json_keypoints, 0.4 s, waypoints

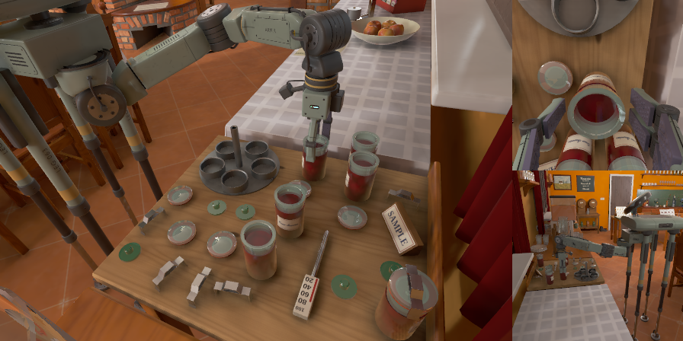R 769 91 95, 0 0 -100, -1 100 0, 78. Base. Camera 888 -457 504, -34 67 -66, 91 40 -7
{"arm": {"points": [769.5, 91.6, 214.7, 769.8, 42.4, 94.7, 768.8, 140.4, 94.6]}, "base": [0.0, 0.0, 0.000]}

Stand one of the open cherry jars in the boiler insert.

{"arm": {"points": [769.5, 91.6, 214.7, 770.0, 55.9, 94.7, 768.6, 126.9, 94.6]}, "base": [-0.2, 0.1, 0.000]}
